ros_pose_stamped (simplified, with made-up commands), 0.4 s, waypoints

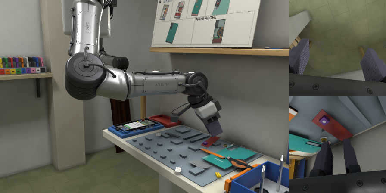R 436 -425 51, 48 -1 -88, 5 100 1, 22. L 140 235 49, 0 0 -100, 0 100 0, 94. Base. Camera 122 -1128 314, 11 97 -21, 99 -11 1
right_pose: {position: {x: 0.4358, y: -0.4246, z: 0.0507}, orientation: {x: 0.024, y: 0.969, z: 0.000, w: 0.246}}
right_gripper: {position: 0.0220}
left_pose: {position: {x: 0.1400, y: 0.2348, z: 0.0486}, orientation: {x: 0.000, y: 1.000, z: 0.000, w: 0.000}}
left_gripper: {position: 0.0940}
base: {forward: 0.0000, left: 0.0000, turn_left: 0.000}

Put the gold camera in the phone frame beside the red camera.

right_pose: {position: {x: 0.4699, y: -0.4618, z: 0.0445}, orientation: {x: 0.246, y: 0.927, z: -0.077, w: 0.273}}
left_pose: {position: {x: 0.1400, y: 0.2350, z: 0.0488}, orientation: {x: 0.000, y: 1.000, z: 0.000, w: 0.000}}
